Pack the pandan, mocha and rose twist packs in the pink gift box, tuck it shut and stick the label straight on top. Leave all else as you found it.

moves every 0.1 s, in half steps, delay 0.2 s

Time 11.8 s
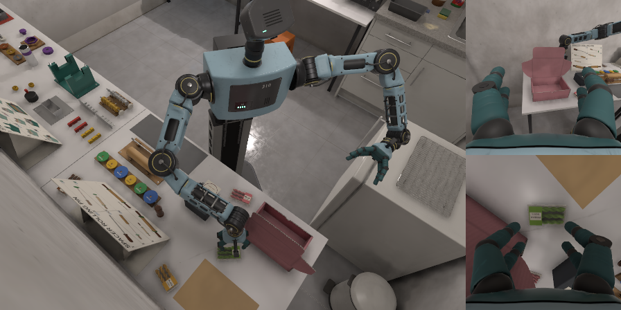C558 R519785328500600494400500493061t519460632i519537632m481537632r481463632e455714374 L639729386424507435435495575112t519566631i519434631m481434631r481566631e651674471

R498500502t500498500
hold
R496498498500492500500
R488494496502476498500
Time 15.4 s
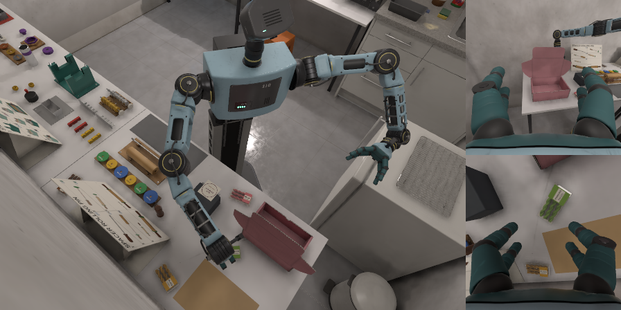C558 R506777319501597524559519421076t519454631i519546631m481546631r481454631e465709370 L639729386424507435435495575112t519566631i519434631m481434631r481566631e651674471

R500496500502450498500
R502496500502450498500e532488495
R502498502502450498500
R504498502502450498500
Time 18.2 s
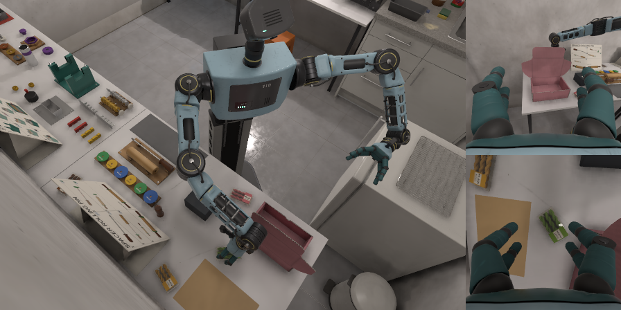C558 R515780321470595505546510588076t519454631i519546631m481546631r481454631e477707369 L639729386424507435435495576112t519566631i519434631m481434631r481566631e651674471

R504510510508450498500
R502512510508450498500
R500514510508452498500
R500514510510452498500e496498500
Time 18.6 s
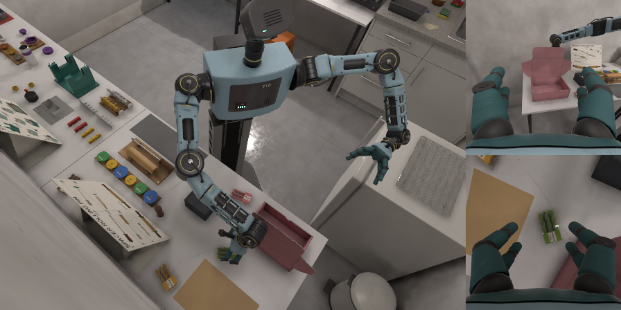C558 R516782322470595501523506597076t519454631i519546631m481546631r481454631e476708369 L639729386424507435435495576112t519566631i519434631m481434631r481566631e651674471

R500510508508460498500
hold
R498502504502488500500
hold
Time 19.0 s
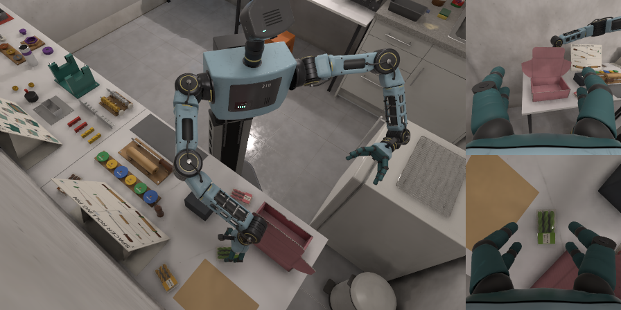C558 R516784323470596498494500600076t519454631i519546631m481546631r481454631e475708369 L639729386424507435435495576112t519566631i519434631m481434631r481566631e651674471

hold
hold
R482494500494488490500
R468488499488478480500
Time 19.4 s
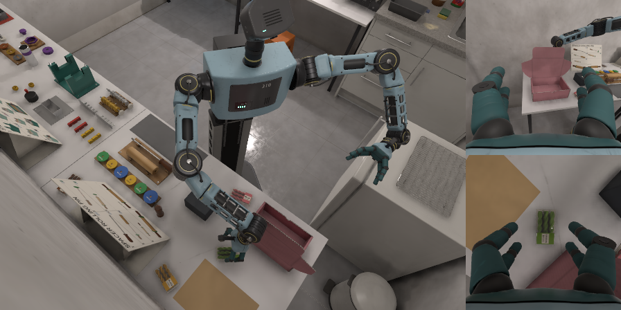C558 R516785323470595497491500600076t519454631i519546631m481546631r481454631e474708369 L639729386424507435435495575112t519566631i519434631m481434631r481566631e651674471

R460486499483470474500
R462486503481466472500
R468486503479466472500
R474486503477466474500
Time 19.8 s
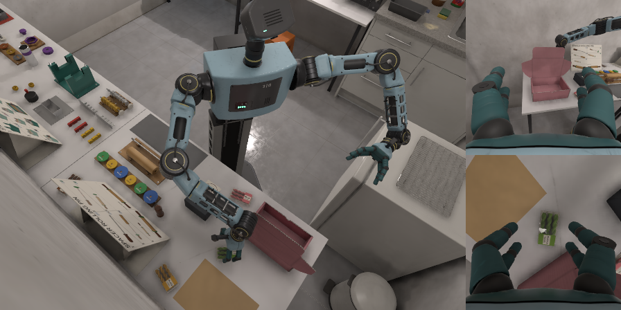C558 R512783323481597488479508597076t519454631i519546631m481546631r481454631e464706369 L639729386424507435435495576112t519566631i519434631m481434631r481566631e651674471

R480488504475464475500
R482490504475464475500
R484492504474464477500
R486494506472464479500
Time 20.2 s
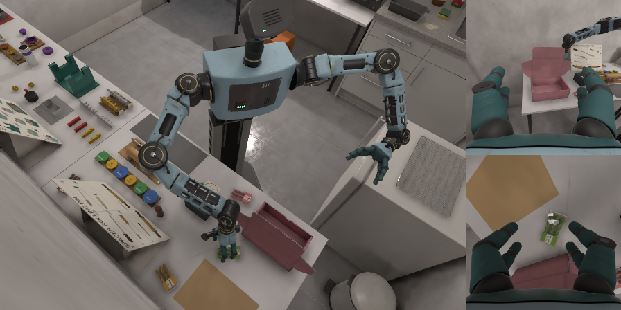C558 R509781322499596473463525589076t519454631i519546631m481546631r481454631e447704373 L639729387424507435435495576112t519566631i519434631m481434631r481566631e651674471

R488494506470464481500
R492494506468464483500
R494494504468464485500
R496496504468464487500
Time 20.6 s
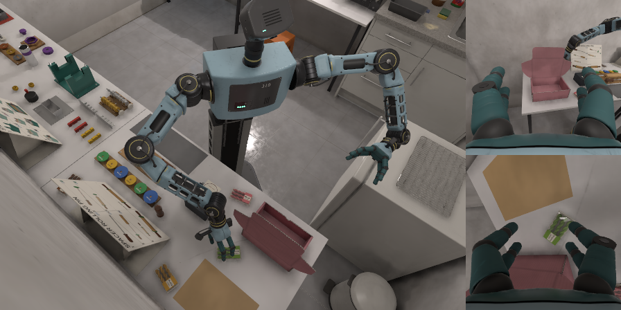C558 R507780323517590459450543575076t519454631i519546631m481546631r481454631e436704378 L639729387424507435435495576112t519566631i519434631m481434631r481566631e651674471

R498496504466464489500
R498496506466464491500
R500496506464466493500
R502498506464466495500
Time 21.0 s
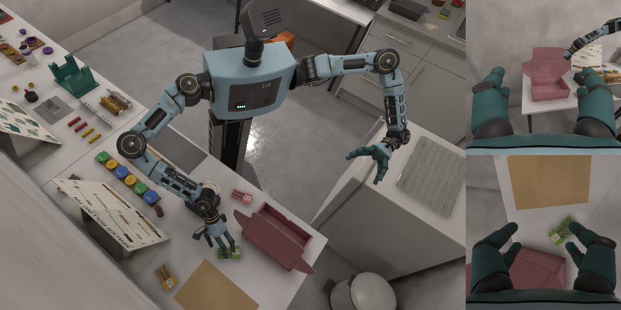C558 R508779323532580449440559554076t519454631i519546631m481546631r481454631e429704383 L639729386424507435435495576112t519566631i519434631m481434631r481566631e651674471

R504498506464466499500
R504498506464464501500
R504500504464466503500
R506500504464466505500
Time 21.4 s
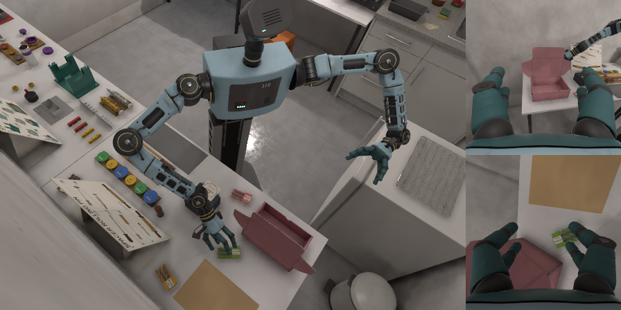C558 R508779323544568441433568529076t519454631i519546631m481546631r481454631e425705387 L639729387424507435435495576112t519566631i519434631m481434631r481566631e651674471

R506500504464466507500
R506500504466466509500
R506500504466466511500
R508502504468466513500
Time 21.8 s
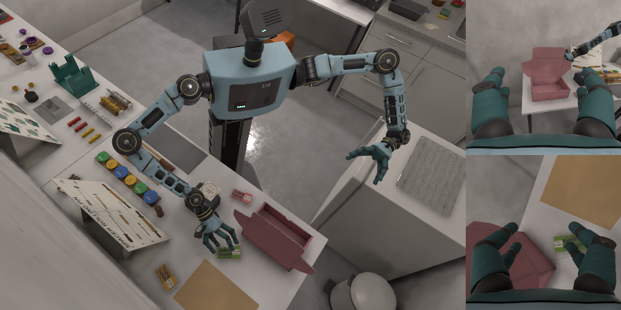C558 R510778323554557438428569501076t519454631i519546631m481546631r481454631e423708390 L639729386424507435435495576112t519566631i519434631m481434631r481566631e651674471

R508502504468466515500
R508502504468464515500
R506502504470464517500
R506502504472464519500
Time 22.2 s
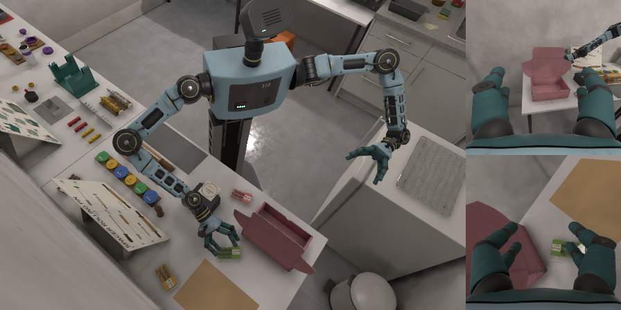C558 R511779324562550439425561474076t519454631i519546631m481546631r481454631e422710392 L639729386424507435435495576112t519566631i519434631m481434631r481566631e651674471

R506502502474466523500
R506502502476466523500
R506502502475464525500
R506502502477464526500
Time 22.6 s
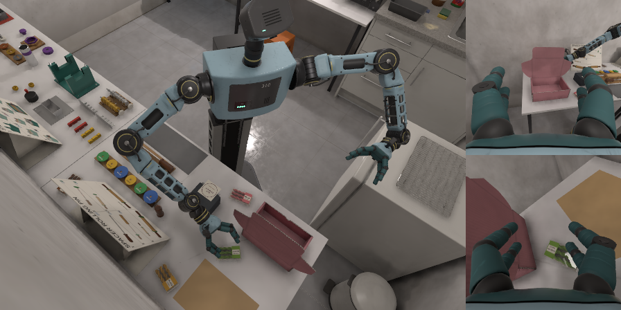C558 R513779324568548445426546451076t519454631i519546631m481546631r481454631e422712393 L639729386424507435435495575112t519566631i519434631m481434631r481566631e651674471

R504502502479464528500
R504502502483464528500
R504502502485462530500
R502504502487462530500
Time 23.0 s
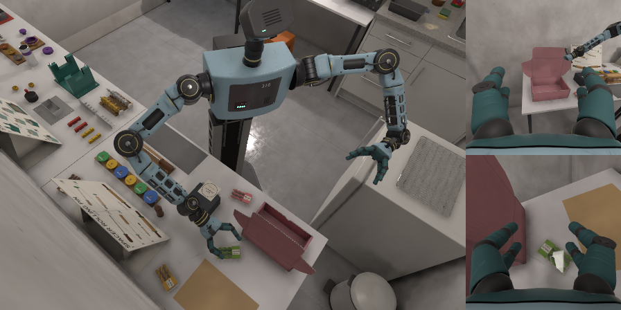C558 R514780324571552452433528431076t519454631i519546631m481546631r481454631e424709390 L639729386424507435435495575112t519566631i519434631m481434631r481566631e651674471

R500504500487462532500
R500504500489462532500
R498502498491462532500
R498504498493462532500e533466469
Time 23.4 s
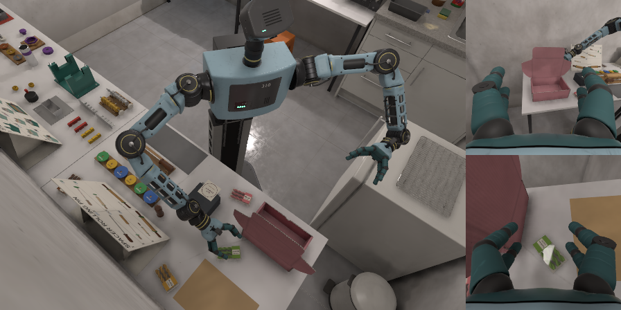C558 R515781325571560463446512417076t519454631i519546631m481546631r481454631e427703384 L639729386424507435435495575112t519566631i519434631m481434631r481566631e651674471

R498504500497462532500e533474473
R498504500499462532500
R498504500501462532500e530490479
R498504500501462532500
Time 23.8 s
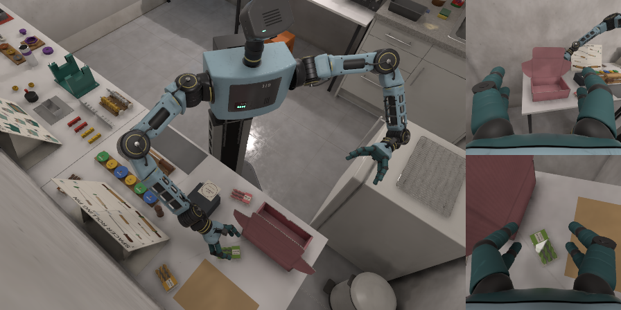C558 R515782325567570474462501407076t519454631i519546631m481546631r481454631e432697379 L639729386424507435435495575112t519566631i519434631m481434631r481566631e651674471

R496504498503462534500
R496504498505464532500
R496504498507464532500
R498504500507464530500
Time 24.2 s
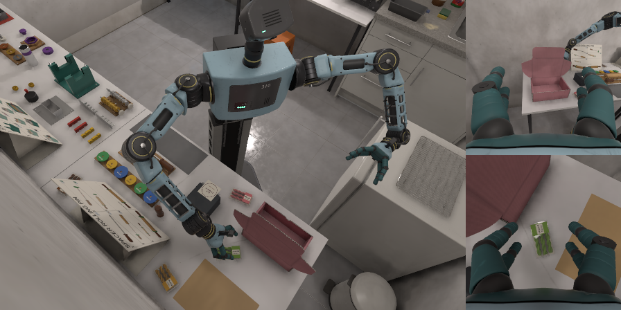C558 R515783325557581488483497401076t519454631i519546631m481546631r481454631e437695376 L639729386424507435435495575112t519566631i519434631m481434631r481566631e651674471

R498502500506474522500
hold
hold
hold
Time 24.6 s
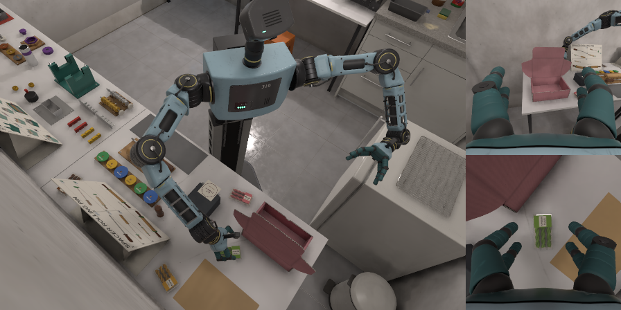C558 R514784325543590502504500400076t519454631i519546631m481546631r481454631e445694372 L639729386424507435435495575112t519566631i519434631m481434631r481566631e651674471

hold
hold
R506532502
R512564502
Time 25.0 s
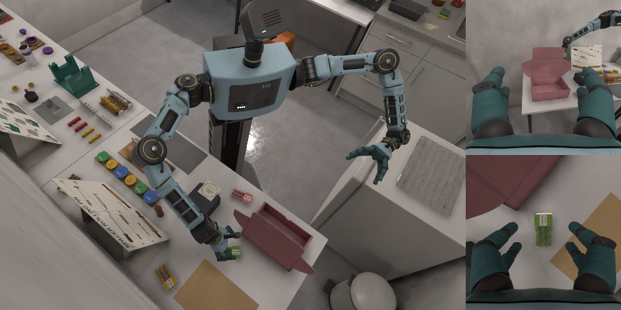C558 R514784325542591502505500400076t519454631i519546631m481546631r481454631e446694371 L639729387424507435435495576112t519566631i519434631m481434631r481566631e651674471

R516586504
R516590504
R514582504498500500500
R512570504
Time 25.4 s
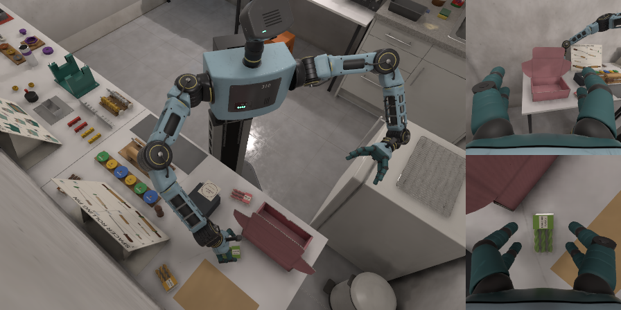C558 R516794325542591503505501400076t519454631i519546631m481546631r481454631e449699371 L639729386424507435435495575112t519566631i519434631m481434631r481566631e651674471

R510560504
R508552504
R506536502
hold
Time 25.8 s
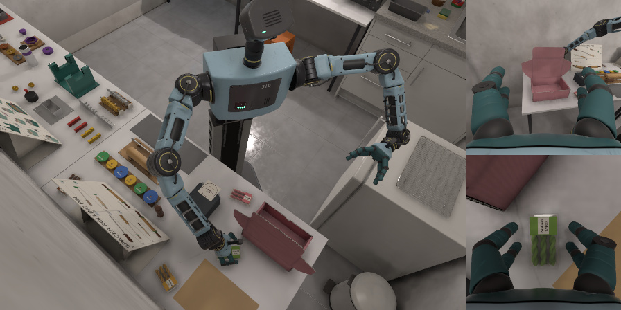C558 R518805325542591503506500400076t519454631i519546631m481546631r481454631e455708371 L639729386424507435435495575112t519566631i519434631m481434631r481566631e651674471

hold
hold
hold
hold
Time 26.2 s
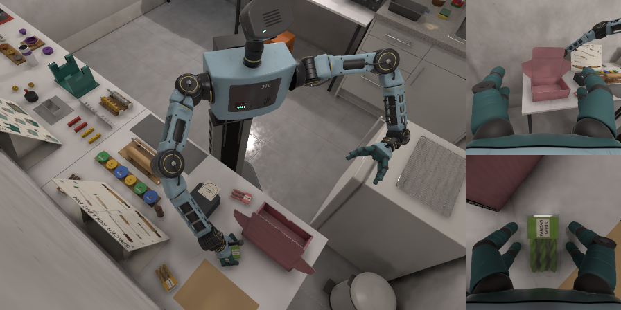C558 R519808325542591502505500400076t519454631i519546631m481546631r481454631e458711371 L639729387424507435435495576112t519566631i519434631m481434631r481566631e651674471

Rt500512500i500489500m500488500r500512500
R498498502
Rt500511500i500489500m500487500r500512500
Ri500495500m500495500r500505500
Ri500496500m500496500r500505500
Rr500502500
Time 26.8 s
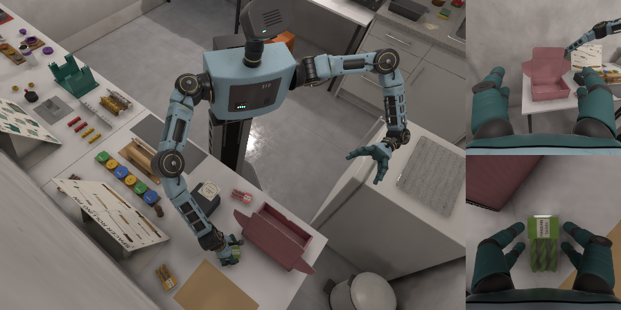C558 R519808325542591502505500400055t519465631i519536631m481537631r481462631e458711371 L639729387424507435435495575112t519566631i519434631m481434631r481566631e651674471

Rt500506499i500491499m500491499r500510499
Rt500511498i500484497m500483498r500517498
Rt500499500i500501500m500498500r500504500
Rr500504500
